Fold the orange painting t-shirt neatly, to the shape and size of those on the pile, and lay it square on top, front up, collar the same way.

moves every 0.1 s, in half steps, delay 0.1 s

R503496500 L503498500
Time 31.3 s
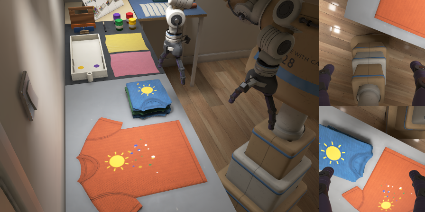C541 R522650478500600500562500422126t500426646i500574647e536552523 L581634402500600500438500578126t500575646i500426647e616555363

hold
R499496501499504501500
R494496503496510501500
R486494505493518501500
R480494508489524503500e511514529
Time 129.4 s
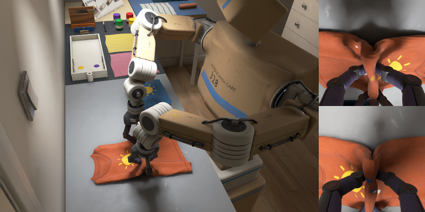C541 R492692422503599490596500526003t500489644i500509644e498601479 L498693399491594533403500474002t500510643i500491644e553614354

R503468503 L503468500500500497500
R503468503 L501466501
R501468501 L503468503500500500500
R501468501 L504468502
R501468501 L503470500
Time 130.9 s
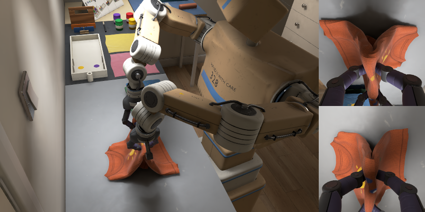C541 R492675422503599490596500526003t500489644i500509644e502591482 L498675399491594533404500474002t500510643i500491644e555603355

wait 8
R501492501 L501492501
R501486501 L501484501
R501480501 L504480502
R503478503 L504478502
R503476503 L504476502
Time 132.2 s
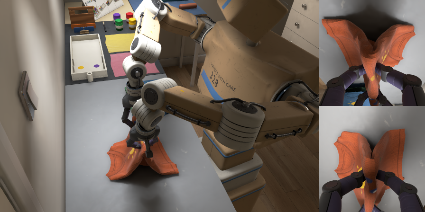C541 R492673422503599490596500526003t500489644i500509644e502590482 L498673399491594533404500474002t500510643i500491644e555602355

R501474501 L503474503
R501472501 L501472501
R503472503 L501472501e503478511
R503472503 L503472503e505472511
R503470503 L504470502
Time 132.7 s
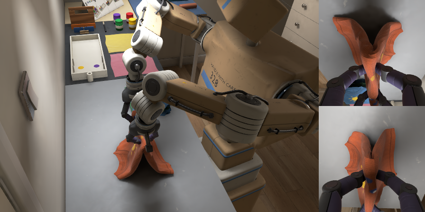C541 R492666422503599490596500526003t500489644i500509644e504586482 L498666399491594533404500474002t500510643i500491644e556598357

R501468501 L504468502
R501470501 L503470500
R501470501 L503470503
R503470503 L501470501
R503470503 L503470503
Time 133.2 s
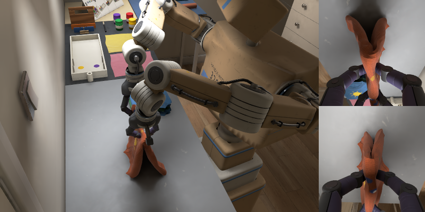C541 R492659422503599490596500526003t500489644i500509644e507583482 L498659399491594533403500474002t500510643i500491644e557592359

R503470503 L504472502
R501474501 L504472502e505478514
R503474503 L501474501e505478514
R503476503 L503476503
R503478503 L503478503
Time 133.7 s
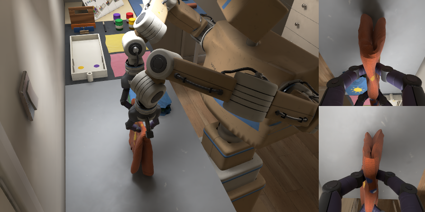C541 R492653422503599490596500526003t500489644i500509644e510579482 L498653399491594533404500474002t500510643i500491644e559587361

R501482501 L503480500
R501484501 L503484500
R501490501 L503490500
hold
hold
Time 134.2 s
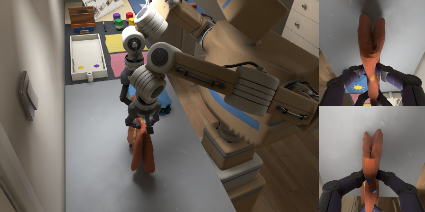C541 R491649422503599490596500526003t500489644i500509644e512577481 L498649398491594533404500474002t500510643i500491644e559585363

hold
hold
hold
hold
hold
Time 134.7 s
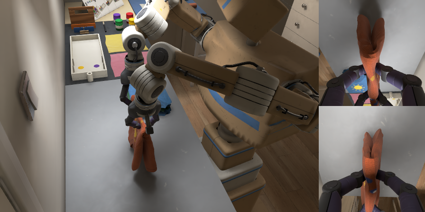C541 R491649422503599490596500526003t500489644i500509644e512577481 L498649398491594533403500474002t500510643i500491644e559585363

hold
hold
hold
hold
hold
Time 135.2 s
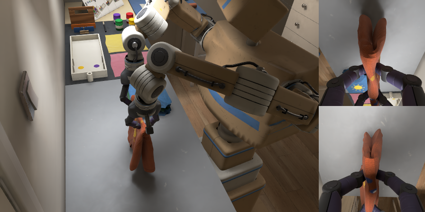C541 R491649422503599490596500526003t500489644i500509644e512577481 L498649398491594533403500474002t500510643i500491644e559585363

hold
hold
hold
hold
hold
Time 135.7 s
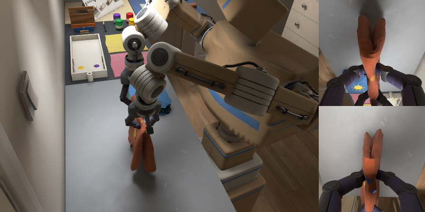C541 R491649422503599490596500526003t500489644i500509644e512577481 L498649398491594533403500474002t500510643i500491644e559585363

hold
hold
hold
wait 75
R501498499499496501500 L506498500500496500500
R499498496498492504500 L506498497499490501500
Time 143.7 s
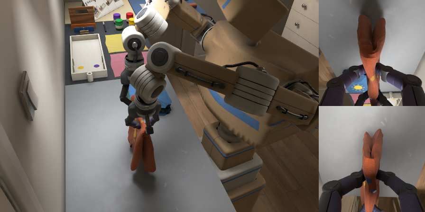C541 R491649422503599490596500526003t500489644i500509644e512577481 L498649398491594533403500474002t500510643i500491644e559585363

R497498494498488504500 L507498496500486503500
R496496493497488506500 L509496495500486503500
R495496491497486506500 L509498495500484503500
R495496491497486508500 L506498495497484503500
R495498489497484508500 L507498493497482503500
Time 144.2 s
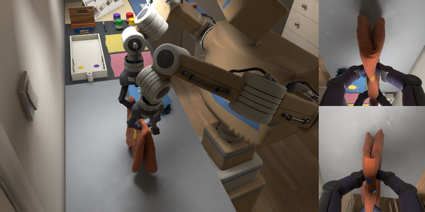C541 R490649419500599488593504536003t500489644i500509644e513577480 L499649397486594532407498463002t500510643i500491644e562585358

R495498489496484507500 L509496495498482504500e513496485
R493498487496482507500 L509496495500480503500e516494485
R493498487494480508500 L507498493500478503500e513494488
R492498486494480508500 L507498493497478503500e507500487
R492498486494480508500 L507498496497478503500e506504489
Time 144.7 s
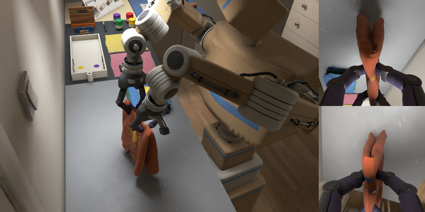C541 R488649415495599485586512550003t500489644i500509644e514577479 L500649395478594527415496448002t500511643i500492644e566584353

R491498484494480508500 L507496496497476503500
R492498486494480508500 L506496495497476503500
R493496484493478510500 L506496495496476504500
R493498484491478508500 L507498496496476504500
R492498483491478508500 L507498496497476503500
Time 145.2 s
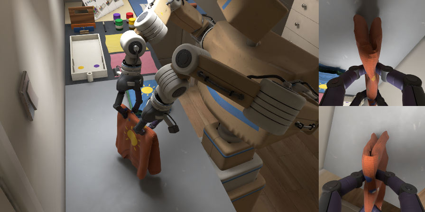C541 R485649411492597479575520564003t500489644i500509644e513578479 L501649393471594519428492431002t500511644i500492644e568584351

R491498481491478508500 L506498495497476503500e504490504
R491498481491476508500 L504498496497474503500e505484509
R492496480490476507500 L504498496496474504500
R493498481490478507500 L504496499496474504500
R492498480490478507500 L504498496496474501500i500534477e500484517
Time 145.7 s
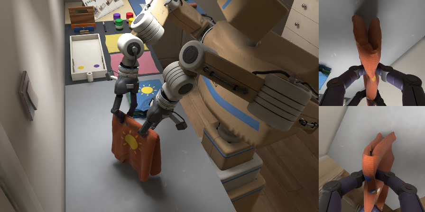C541 R483649406491595471560529575003t500489644i500509644e512579480 L502649391465593511443488418002t500511644i500492644e569582351

R492498480489476505500 L504498496496474501500e501478524
R492496480489476505500 L503496497496474501500
R492498483490478504500 L501496499494474503500
R493498481490478504500 L501498499496476501500e495486527
R495498480490478504500 L503498497496476501500
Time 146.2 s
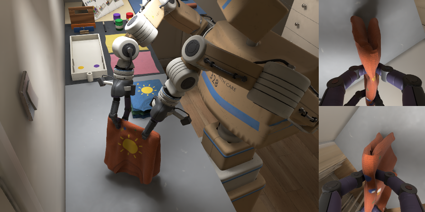C541 R480649399493592460541539583003t500489644i500509644e509581480 L502649389462593497466484407002t500511644i500492643e569578356

R496498482490478504500 L503496497496476501500e495484530
R496498482489480503500 L501496499496476501500
R495498483489480503500 L500498500496476501500e493488531
R495498483489480503500 L500498497496478501500e495488535
R496498482491480503500 L500496497496478501500
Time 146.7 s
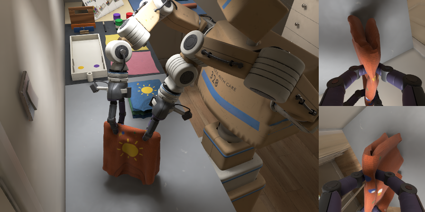C541 R478649393500588452523547585003t500489644i500509644e507585480 L502649388463592486487480403002t500511644i500492643e568574364

R498496483491482503500 L500496500496480501500e493492534
R499498484490484501500 L500498500496480501500e496490537
R498498486490484501500 L500498497496482501500
R498498486492484500500 L499498499497482500500
R498498486493486501500 L499498499497484500500
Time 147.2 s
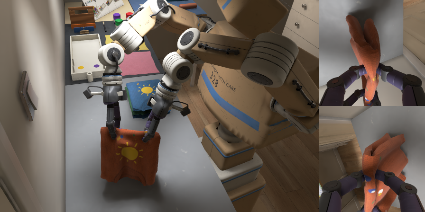C541 R477649389506584446511553584003t500489644i500509644e505589478 L501649387465591477503477403002t500511644i500492643e567571372

R499498487493486501500 L500498500497484500500
R502498490494488500500 L500496500497486500500e492500524
R500496492494490500500 L500496500497488500500
R502498496494494500500
hold
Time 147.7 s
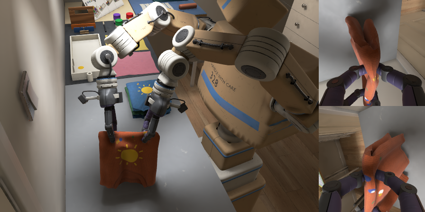C541 R477649385513581443500558582003t500489644i500508644e505594475 L501649386469590470517475405002t500511644i500492643e565571378

hold
R503496503500500500500 L503498500
hold
hold
hold
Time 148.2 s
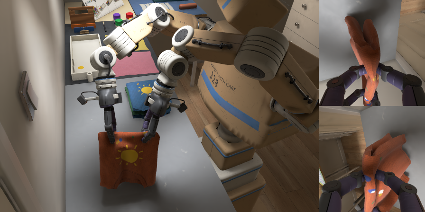C541 R477649384514580442499559581003t500489644i500508644e505594475 L501649386470590470518474405002t500511644i500492643e565571378

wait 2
B499498501
B495493503
B489485506
B482477509
B476468511
B472462513
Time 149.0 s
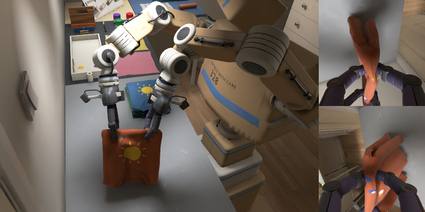C541 R479649389515580443497558581003t500489644i500508644e506594481 L503649391470590470519474405002t500511644i500492643e568571385

B468456516
B464451518
B462448519
B461446519
B460445519
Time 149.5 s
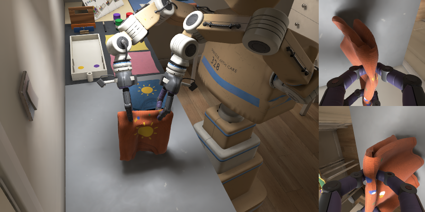C541 R489649411518580443493559581003t500489644i500508644e510594504 L512649414472590468525474407002t500511644i500492643e577571411

Rt500526485 B460446519
B462449518
B465452517
B468456515
B473463513
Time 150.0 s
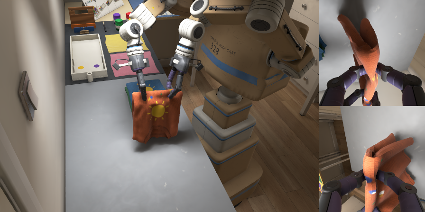C541 R498649437522580445487559580003t500489644i500508644e513594531 L521649442474590466531474408002t500511644i500492643e586571443

B478470511
B483477508
B489486505
B495493502
hold
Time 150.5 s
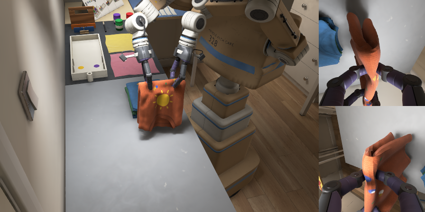C541 R502649452524580445485559579003t500489644i500508644e514595545 L525649458475590465534474410002t500511644i500492643e590571460

hold
hold
hold
hold
hold
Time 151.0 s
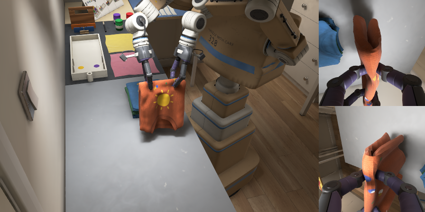C541 R502649452524580445485559580003t500489644i500508644e513594546 L525649458475590465534474410002t500511644i500492643e590571461

hold
hold
hold
hold
hold
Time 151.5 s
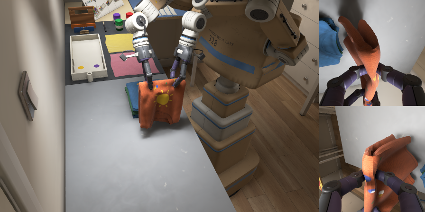C541 R502649452524580445485559580003t500489644i500508644e513594546 L525649458475590465534474410002t500511644i500492643e590571461

hold
hold
hold
hold
hold
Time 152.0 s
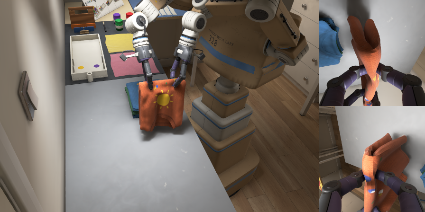C541 R502649452524580445485559580003t500489644i500508644e513594546 L525649458475590465534474410002t500511644i500492643e590571461

hold
hold
hold
hold
hold
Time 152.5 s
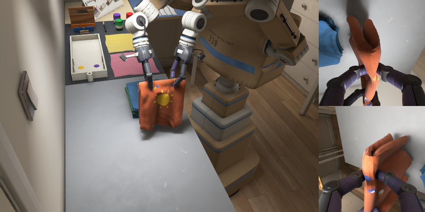C541 R502649452524580445485559580003t500489644i500508644e513594546 L525649458475590465534474410002t500511644i500492643e590571461

hold
hold
hold
hold
hold
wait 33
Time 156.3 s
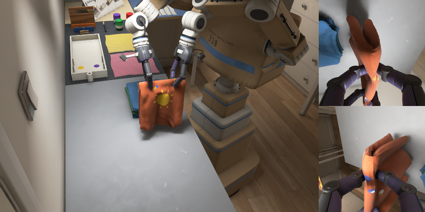C541 R502649452524580445485559580003t500489644i500508644e513594546 L525649458475590465534474410002t500511644i500492643e590571461

hold
hold
hold
hold
hold
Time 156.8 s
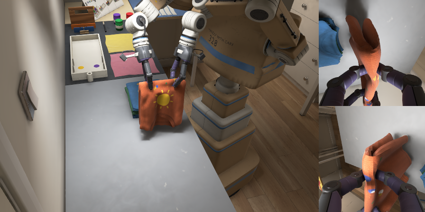C541 R502649452524580445485559580003t500489644i500508644e513594546 L525649458475590465534474410002t500511644i500492643e590571461

hold
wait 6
L501498501
R501500504 L499500501500498500500e497500508
R500502503 L499502501e495498513
R497504503500498500500 L499504501e495500513
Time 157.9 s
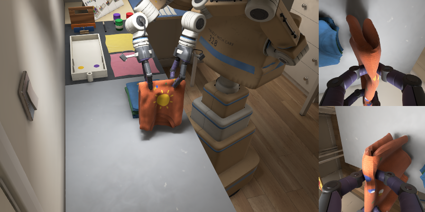C541 R502650452524580445485559580003t500489644i500508644e513594546 L525649458476590465535474410002t500511644i500492643e590571462

R499506501 L499506501
R500508503 L497506503
R500506503 L497506503500498500500
R498506504 L499506501
R497504503 L499506501
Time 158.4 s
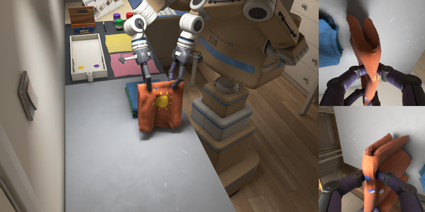C541 R501652452525580446484559580003t500489644i500508644e513596545 L524652458476590464535474410002t500511644i500492643e589571464

R499504501
L501500501
hold
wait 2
R504498504500498500500
R503498506
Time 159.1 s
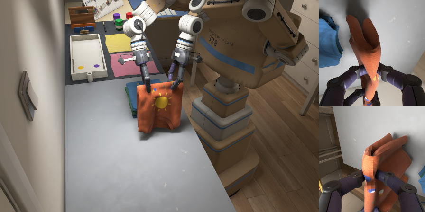C541 R500653451525580446484559579003t500489644i500508644e513597545 L523653458476590464535474410002t500511644i500492643e588572464

R503498506
hold
hold
hold
B499496500
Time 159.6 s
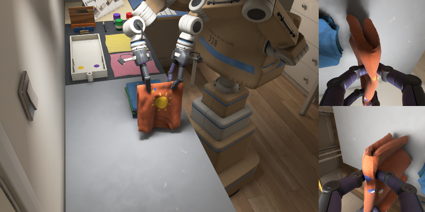C541 R500653452525580446483559579003t500489644i500508644e513597545 L523653458476590464535474410002t500511644i500492643e588572464

B495485500
R503496506 B490470500
R501494513499500501500 B487458500
B486453500
B486455500
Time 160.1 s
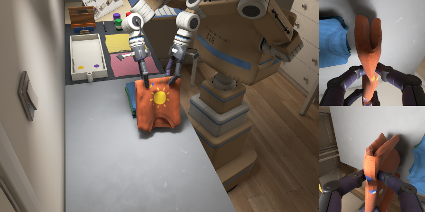C541 R497653462525581446483558579003t500489644i500508644e509596556 L520653468476590465535474410002t500511644i500492643e585572475

B488463500
B493478500
hold
hold
hold
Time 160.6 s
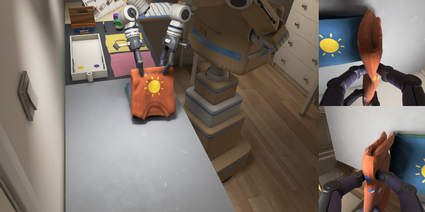C541 R492653478525580446483559579003t500489644i500508644e505597570 L515653484476590464536474410002t500511644i500492643e580572489

hold
hold
hold
hold
hold
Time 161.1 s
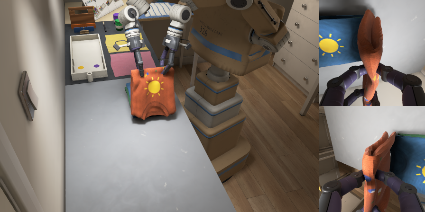C541 R492653478525580446483558579003t500489644i500508644e505597571 L515653484476590464535474410002t500511644i500492643e580572490

hold
hold
hold
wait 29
R501498507 L501498507
R501500513501502501500 L501500513501502501500
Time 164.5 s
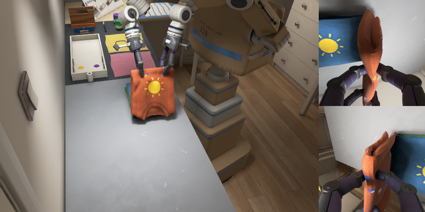C541 R492653478525581446483558579003t500489644i500508644e505597571 L515653483476590464536474410002t500511644i500492643e580572489

R500502517504500502500 L498504516
R500504517 L498506516504500502500
R498508518504498502500 L498508516504500502500
R497510520504500502500 L498508518
R497510520504500502500 L497510520504502502500
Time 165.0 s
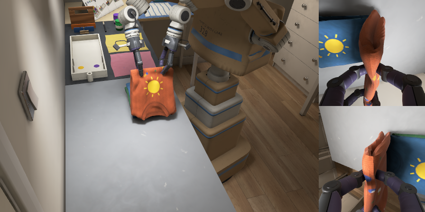C541 R491655481524582449482556581003t500489644i500508644e503595573 L514655487475591467535477409002t500511644i500492643e579573490

R498510521504498502500 L497510520
R498512521507498502500i500465476 L498512518504500502500
R498514521507498502500 L498514521504500502500i500534477
R498514521506500503500 L498514521506502503500
R497514523506500503500 L497514523506502503500
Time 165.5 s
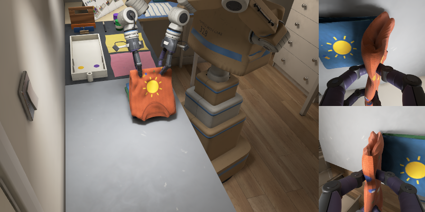C541 R490659486523585453481552584003t500489644i500508644e502595574 L513658492474592470534480408002t500511644i500492644e577575490

R497514523507498502500 L495516521504502502500
R497516523507498502500 L497516520506502500500
R498518521507498502500 L497518520507502502500
R498516521506500503500 L498518521
R498518521506500503500 L498518521506502503500
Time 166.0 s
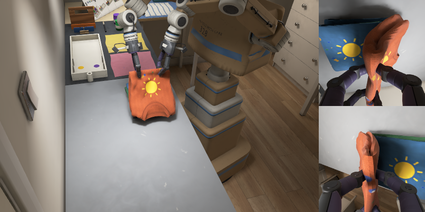C541 R488663491522588457480547586003t500489644i500509644e501594576 L511663497472593475533485407002t500511644i500492644e575578490

R497518523507498502500 L498518521
R497518520507498502500 L497518517504502502500
R498518518507498502500 L497518520504502502500
R497516520507500504500 L498516518506500503500
R498516518507500504500 L498516518506500503500
